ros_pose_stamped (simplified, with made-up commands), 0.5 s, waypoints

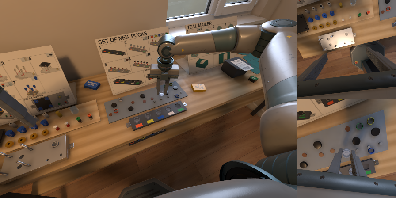R 564 -232 810, 0 0 -100, -34 -94 0, 27. L 389 296 1014, 0 0 -100, 0 -100 0, 128. Camera 130 -22 1311, 62 -19 -76, -29 -96 0
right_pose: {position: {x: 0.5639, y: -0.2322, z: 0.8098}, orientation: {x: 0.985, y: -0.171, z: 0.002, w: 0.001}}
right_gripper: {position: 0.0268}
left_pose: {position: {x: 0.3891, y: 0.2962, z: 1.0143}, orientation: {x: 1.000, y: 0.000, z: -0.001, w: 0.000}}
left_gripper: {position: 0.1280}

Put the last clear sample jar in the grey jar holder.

right_pose: {position: {x: 0.4815, y: -0.2922, z: 0.8068}, orientation: {x: 0.985, y: -0.171, z: 0.000, w: 0.001}}
right_gripper: {position: 0.0167}
left_pose: {position: {x: 0.3883, y: 0.2953, z: 1.0149}, orientation: {x: 1.000, y: 0.000, z: -0.001, w: 0.000}}
